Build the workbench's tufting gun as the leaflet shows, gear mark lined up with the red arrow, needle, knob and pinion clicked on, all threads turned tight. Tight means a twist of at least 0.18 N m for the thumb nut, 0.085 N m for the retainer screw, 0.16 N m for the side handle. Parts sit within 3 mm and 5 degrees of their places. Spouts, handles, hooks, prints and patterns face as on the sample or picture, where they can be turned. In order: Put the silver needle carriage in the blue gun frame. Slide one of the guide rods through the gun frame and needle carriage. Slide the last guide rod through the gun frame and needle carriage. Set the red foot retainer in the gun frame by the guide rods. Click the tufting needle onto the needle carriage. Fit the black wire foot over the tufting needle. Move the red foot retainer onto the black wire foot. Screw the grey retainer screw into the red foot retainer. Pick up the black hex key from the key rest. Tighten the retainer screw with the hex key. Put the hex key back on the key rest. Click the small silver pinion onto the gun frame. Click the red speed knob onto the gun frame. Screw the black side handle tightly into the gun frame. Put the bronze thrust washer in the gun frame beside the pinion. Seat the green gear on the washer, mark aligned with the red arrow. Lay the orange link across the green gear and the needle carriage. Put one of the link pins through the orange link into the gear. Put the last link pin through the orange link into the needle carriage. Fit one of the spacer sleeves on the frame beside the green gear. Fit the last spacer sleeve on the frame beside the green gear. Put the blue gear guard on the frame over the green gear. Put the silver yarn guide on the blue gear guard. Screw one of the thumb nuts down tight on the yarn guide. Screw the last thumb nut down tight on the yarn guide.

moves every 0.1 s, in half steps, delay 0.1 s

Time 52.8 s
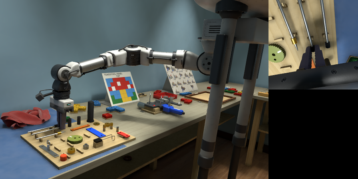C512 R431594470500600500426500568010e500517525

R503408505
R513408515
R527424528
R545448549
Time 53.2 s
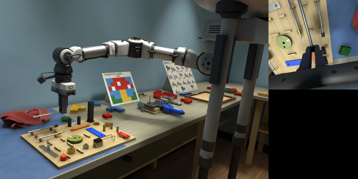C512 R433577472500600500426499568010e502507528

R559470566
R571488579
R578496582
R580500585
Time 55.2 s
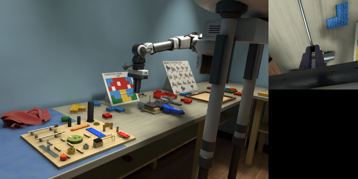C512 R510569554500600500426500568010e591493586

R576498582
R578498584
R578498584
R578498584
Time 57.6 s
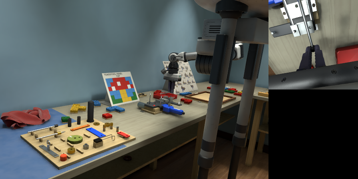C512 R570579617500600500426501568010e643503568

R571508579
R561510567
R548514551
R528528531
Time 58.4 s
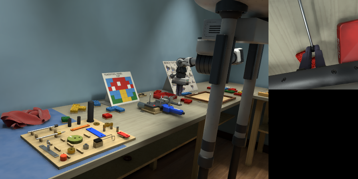C512 R586589634501600500426501568010e644510568

R485504484
R486502487
R488500487
hold
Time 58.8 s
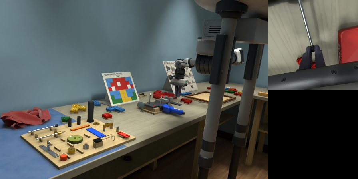C512 R583590631501600500426501568010e644510568

hold
hold
R490500488
R478500477
R472500469e502504498
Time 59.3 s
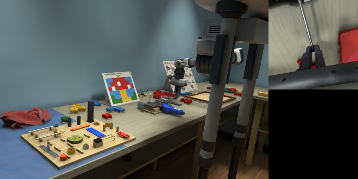C512 R581590629501600500426501568010e645510568

R472500469
R472500469
R472498469
R472498469
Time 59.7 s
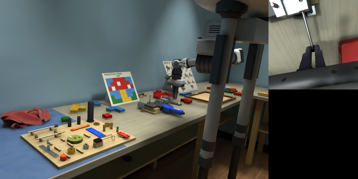C512 R576590623501600500426501568010e644511568

R472500469
R472500469
R472500469
R472500469
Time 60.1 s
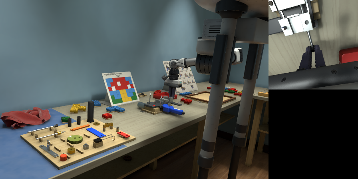C512 R570590617501600500426500568010e643510569

R474500470
R480500477
R485500484
R492500492
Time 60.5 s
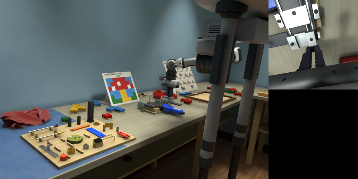C512 R565590611501600500426500568010e642509570

hold
hold
hold
R500500498500500500511
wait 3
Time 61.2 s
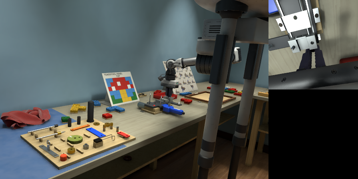C512 R564590610501600500426500568010e642509570

hold
hold
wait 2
R500478502
R500454500
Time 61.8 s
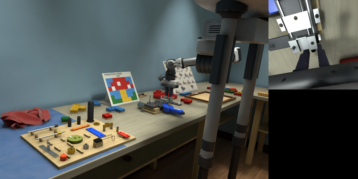C512 R564590610501600500426500568021e642509570

R497428497
R490416490500500500506
R476422478
R461442463
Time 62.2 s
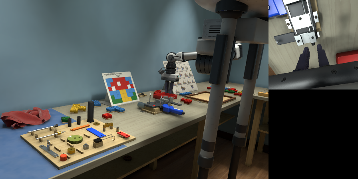C512 R563577610500600500426500568021e642502569

R443468443
R427486429
R419498421
R417502421
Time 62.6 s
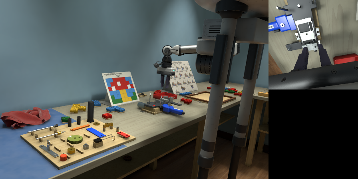C512 R552568599501600500426500568027e637497571

R419502421
R419502421
R417502419e423502534
R417502419
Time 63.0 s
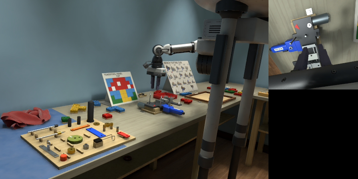C512 R535569583501600500426500568027e624495578

R417502421
R419502421
R419502419
R417502419
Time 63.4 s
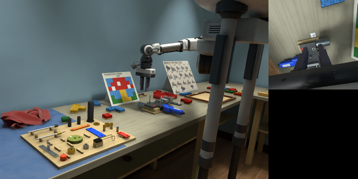C512 R518569567501600500426500568027e605495584

R417502421
R417502421
R417502421
R417502421
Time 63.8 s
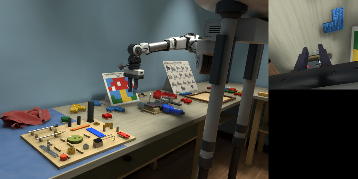C512 R501570550500600500426500568027e582494586

R419502421
R419500419
R417500419
R417500419
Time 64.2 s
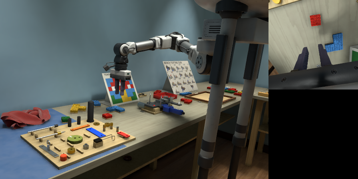C512 R484570534501600500426500568027e559495582

R417502421
R417502421
R417502421
R417500419
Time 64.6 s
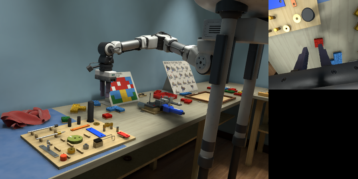C512 R467570518501600500426501568027e538497572

R419500419
R419502421
R417502421
R417502421
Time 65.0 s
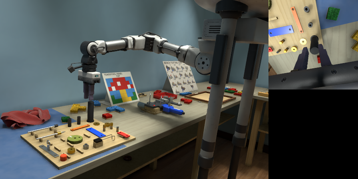C512 R450571501501600500426500568027e520500557

R417502419
R420506423
R430520434
R444536447
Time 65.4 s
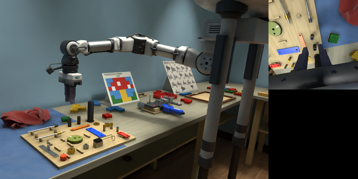C512 R433571485501600500426500568027e506504537

R464554466
R479558483
R491548496
R496532499
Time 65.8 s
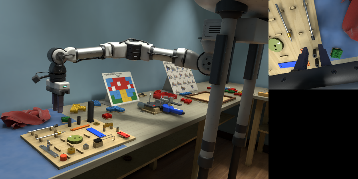C512 R425581477501600501426500568027e501511525

R500514500
hold
hold
hold
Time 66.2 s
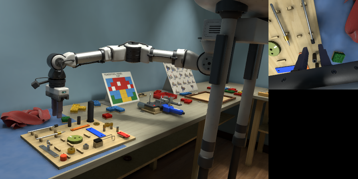C512 R424585477500600500426500568027e500513524

R500518500
R498538500
R500548498
R500544498
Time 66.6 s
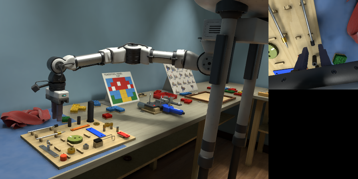C512 R424590477500600500426500568027e500515524

R500534500
R500524500
R500512502
R500504500
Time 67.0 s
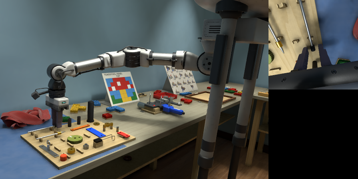C512 R424596476500600500426500568027e500519523

hold
R500500500500500500473
hold
hold
hold
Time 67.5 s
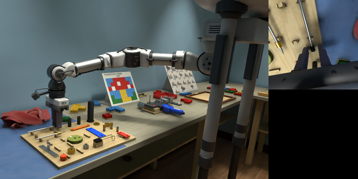C512 R424596477500600500426500568019e500519523

hold
hold
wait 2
R500478500
R500454500
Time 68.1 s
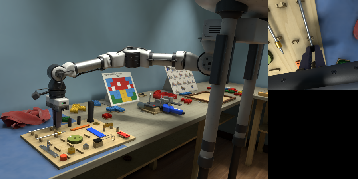C512 R424596477500600500426500568010e500519523

R500422500
R505404503
R515406514
R531422527
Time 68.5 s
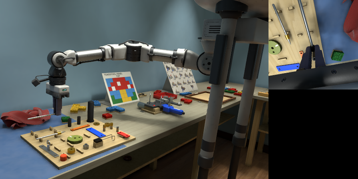C512 R425580477500600500426500568010e501512525

R551450548
R568470562
R580488573
R586494576
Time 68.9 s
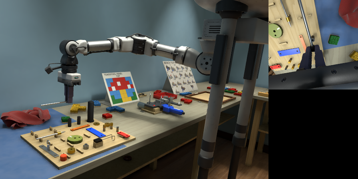C512 R436570487500600500426499568010e507503539

R587498578
R587498578
R587498578
R587498578
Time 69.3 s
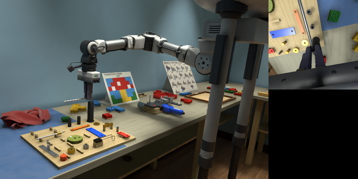C512 R454570503500600500426500568010e521499558

R587498578
R585498578
R585498578
R587498578
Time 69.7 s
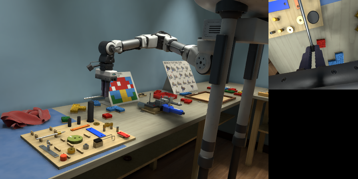C512 R472569518500600500426500568010e539496573

R587498578
R587498578
R585498578
R585498578
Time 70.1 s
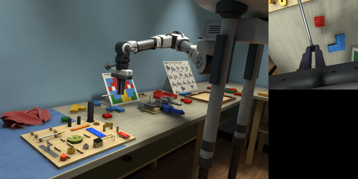C512 R490568534500600500426500568010e562494582

R585496578
R587496578
R588496576
R586498576
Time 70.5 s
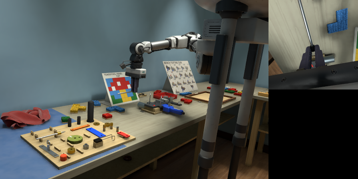C512 R507568550500600500426500568010e586493586

R586498576
R585498578
R585496578
R585496578
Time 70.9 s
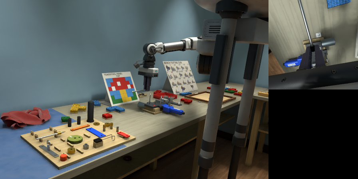C512 R525567566500600500426500568010e611494583

R586496576
R586496576
R586496576
R585498578
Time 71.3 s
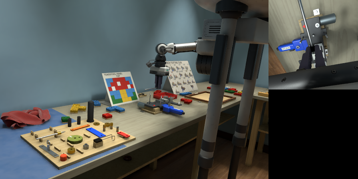C512 R543566581500600500426500568010e631495575

R585498578
R582500575
R572510565
R560526554
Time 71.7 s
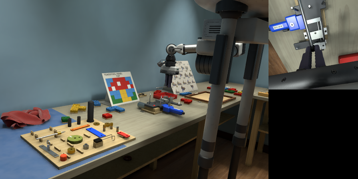C512 R560566597500600500426500568010e644497566

R539544535
R522554521
R508546508
R502532502
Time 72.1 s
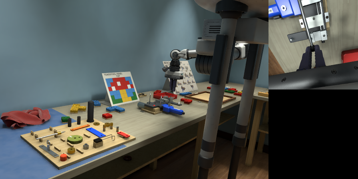C512 R568575603501600500426501568010e648502563

R500514500
hold
hold
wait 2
R515502516
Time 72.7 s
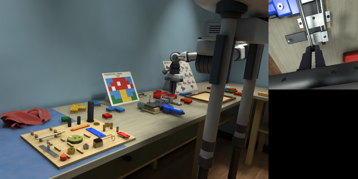C512 R568578603501600500426500568010e648504564

R531504535
R553506559
R566508574
R573508579
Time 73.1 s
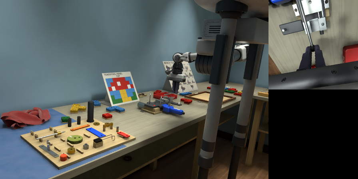C512 R576579612501600500426501568010e650504563

R571510579
R561510567
R546514551
R526528530
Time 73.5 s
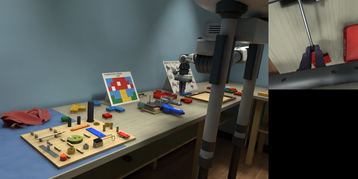C512 R589581626501600500426501568010e651507562

R510542512
R497542497
R490528490
R487512485
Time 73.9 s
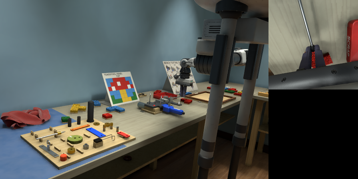C512 R591589628501600500426501568010e651511562

R485504484
R486500487
R488500487e502508498
Re502508498
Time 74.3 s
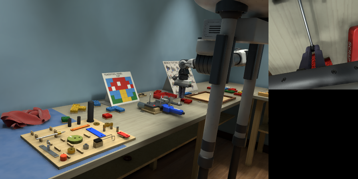C512 R588590625501600500426501568010e651511563

hold
hold
hold
R490500488
R478500477
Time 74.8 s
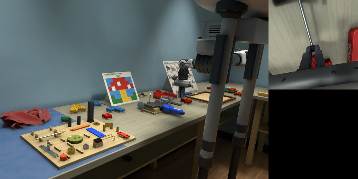C512 R588590625501600500426501568010e651512562

R472500469
R472498469
R472498469
R472500469
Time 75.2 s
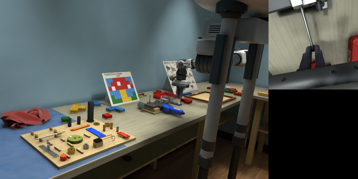C512 R583590619501600500426501568010e651512562

R472500469
R472500469
R472500469
R472500469
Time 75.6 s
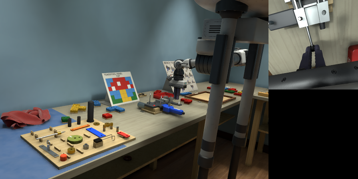C512 R577589613501600500426500568010e650511563

R472500469
R473500472
R480500477
R485500484
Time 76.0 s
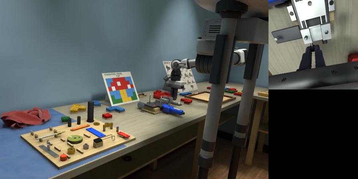C512 R571590607501600500426500568010e649511564

R493500492
R497500497
hold
hold
R500500498500500502511
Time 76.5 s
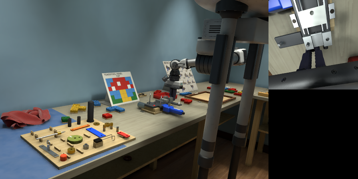C512 R570590605501600500426500568010e648511565

hold
hold
hold
hold
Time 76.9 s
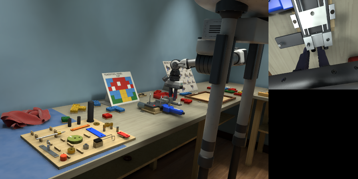C512 R569590605500600500426500568021e648511564

hold
R500478500
R498456500
R497430497
R492416492500500498540
